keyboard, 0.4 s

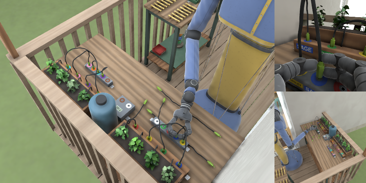R 224 1309 612, -35 18 -92, -94 -2 35, 5, tips 0 -16 158, 15 9 159, -15 15 158. Base. Camera 2195, 0 81 58, 100 0 0

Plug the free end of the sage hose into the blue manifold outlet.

> d1 f14 x5
